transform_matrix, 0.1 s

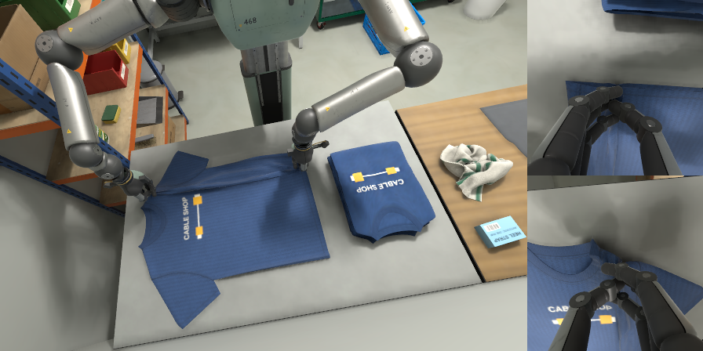R 390 -570 873, 0 0 -100, -100 1 0, 0, tips 0 5 140, 23 -9 140, 0 15 150, -23 -10 140. L 392 40 848, 0 0 -100, 100 -2 0, 0, tips 0 -1 142, 23 1 144, 0 -12 150, -23 1 144. Base. Camera 817 -100 1709, -43 -1 -90, 18 98 -10
right matrix: -0.008 -1.000 0.001 0.390 -1.000 0.008 0.000 -0.570 0.000 -0.001 -1.000 0.873; gripper: 0.000; thumb: 0.000 0.005 0.140; index: 0.023 -0.009 0.140; middle: 0.000 0.015 0.150; ring: -0.023 -0.010 0.140
left matrix: 0.019 1.000 -0.002 0.392 1.000 -0.019 -0.003 0.040 -0.003 -0.002 -1.000 0.848; gripper: 0.000; thumb: 0.000 -0.001 0.142; index: 0.023 0.001 0.144; middle: 0.000 -0.012 0.150; ring: -0.023 0.001 0.144
base: 0.000 0.000 0.000

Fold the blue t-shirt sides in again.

right matrix: -0.009 -1.000 0.004 0.390 -1.000 0.009 0.000 -0.570 0.000 -0.004 -1.000 0.873; thumb: 0.000 0.019 0.130; index: 0.023 -0.010 0.140; middle: 0.000 -0.012 0.139
left matrix: 0.019 1.000 -0.001 0.391 1.000 -0.019 -0.004 0.040 -0.004 -0.001 -1.000 0.847; thumb: 0.000 -0.019 0.131; index: 0.023 0.009 0.140; middle: 0.000 0.011 0.140; ring: -0.023 0.010 0.140
